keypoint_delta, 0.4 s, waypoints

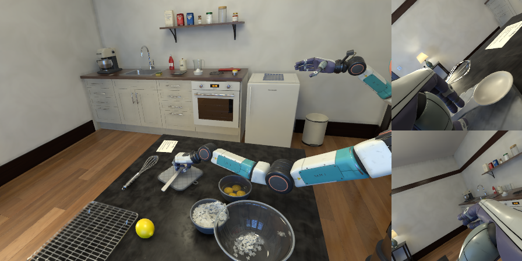R 534 205 1077, -94 32 -16, -27 -33 91, 93, tips 15 -10 122, 21 103 119, 4 105 123, -13 105 119, -28 101 98. L -118 635 885, -33 94 13, 84 35 -42, 15, tips 14 -30 122, 22 -60 122, 5 -60 122, -8 -29 64, -17 -31 56. Camera 1418, -2 43 90, 100 6 0

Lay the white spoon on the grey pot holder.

R500500499 L499512503485495503510505490t503471487i499513496m500516491r500499499l501500501
